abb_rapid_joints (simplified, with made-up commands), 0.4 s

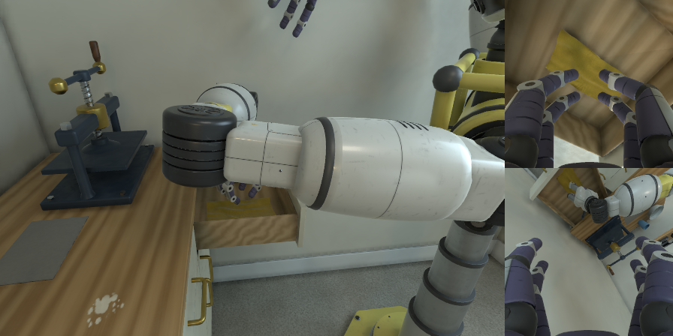R joints 159 10 -123 81 -27 60 136, 654 87 1360, 39 42 -82, -20 91 36, 202, tips 29 -117 235, 29 116 235, -29 116 235, -29 -116 235. L joints 100 40 -102 104 -88 82 -38, 700 257 768, 7 2 -100, -20 -98 -3, 43, tips 30 34 234, 29 -35 234, -29 -34 235, -29 35 234. Torso joints 482. Camera 82 948 1350, 56 -69 -46, -78 -62 -1
T_ROB_R: MoveAbsJ [158.8,10.1,-122.6,80.8,-27.3,60.4,136.2], v10, fine, tool0;
T_ROB_R: g_MoveTo 201.7;
T_ROB_R: Set_thumb [29.5,-116.6,234.6];
T_ROB_R: Set_index [29.5,116.5,234.7];
T_ROB_R: Set_middle [-29.5,116.5,234.7];
T_ROB_R: Set_ring [-29.5,-116.4,234.7];
T_ROB_L: MoveAbsJ [100.1,39.5,-102.1,103.9,-88.1,81.6,-38.1], v10, fine, tool0;
T_ROB_L: g_MoveTo 43.4;
T_ROB_L: Set_thumb [29.6,34.1,234.4];
T_ROB_L: Set_index [29.5,-34.9,234.1];
T_ROB_L: Set_middle [-29.5,-33.6,234.5];
T_ROB_L: Set_ring [-29.5,34.8,234.1];
Set_torso [481.6];

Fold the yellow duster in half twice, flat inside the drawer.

T_ROB_R: MoveAbsJ [158.8,10.1,-122.6,80.9,-27.3,60.3,136.3], v10, fine, tool0;
T_ROB_R: Set_index [29.5,116.3,234.7];
T_ROB_R: Set_middle [-29.5,116.3,234.7];
T_ROB_L: MoveAbsJ [98.8,38.8,-102.1,101.9,-86.7,81.3,-56.6], v40, fine, tool0;
T_ROB_L: g_MoveTo 44.3;
T_ROB_L: Set_thumb [29.6,35.1,234.4];
T_ROB_L: Set_index [29.5,-34.9,235.1];
T_ROB_L: Set_middle [-29.5,-34.6,234.5];
T_ROB_L: Set_ring [-29.5,34.9,235.1];
Set_torso [482.6];
